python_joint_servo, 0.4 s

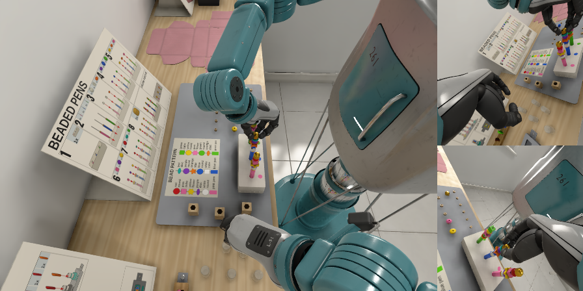R joints 86 -11 -95 61 111 -107 -129, 362 41 175, 1 0 -100, -91 -42 -1, 8, tips 15 34 124, 24 57 125, 6 58 125. L joints 84 88 -90 130 73 -46 16, 393 311 212, 0 -1 -100, -86 51 0, 13, tips 17 -27 106, 17 -66 107, 6 -44 74. Torso joints 358. Base. Camera 438 398 660, 2 -55 -84, -100 -3 -1
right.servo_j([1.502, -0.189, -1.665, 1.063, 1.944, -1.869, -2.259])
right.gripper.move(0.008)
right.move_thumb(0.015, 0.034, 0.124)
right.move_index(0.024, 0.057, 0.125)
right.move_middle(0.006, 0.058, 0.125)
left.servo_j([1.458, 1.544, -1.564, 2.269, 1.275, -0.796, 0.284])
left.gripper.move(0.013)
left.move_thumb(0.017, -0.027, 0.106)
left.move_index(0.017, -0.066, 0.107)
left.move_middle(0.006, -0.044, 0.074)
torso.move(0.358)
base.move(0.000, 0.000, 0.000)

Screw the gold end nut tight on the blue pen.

right.servo_j([1.452, 0.040, -1.577, 1.270, 2.012, -1.547, -1.649])
right.gripper.move(0.000)
right.move_thumb(0.016, 0.042, 0.122)
right.move_index(0.023, 0.053, 0.124)
right.move_middle(0.006, 0.054, 0.123)
left.servo_j([1.456, 1.544, -1.566, 2.268, 1.273, -0.792, 0.284])
left.move_thumb(0.017, -0.028, 0.106)
left.move_middle(0.006, -0.044, 0.073)
torso.move(0.359)
